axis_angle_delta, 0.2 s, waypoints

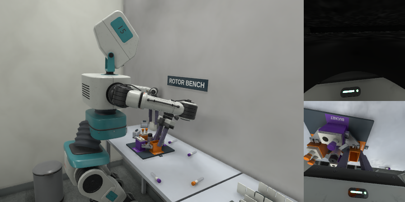R 328 -125 754, -41 -1 -91, 1 -100 0, 37. L 526 241 767, 0 0 -100, 13 -99 0, 64. Base. Camera -306 -1068 1232, 52 84 -18, 85 -52 3

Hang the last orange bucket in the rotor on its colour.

right position: 0.0 0.0 -0.3; rotation: -0.03 0.11 -0.99 0.1; gripper: 5.4
left position: 0.1 0.0 0.0; gripper: 5.1
base: 0.0 0.0 0.0
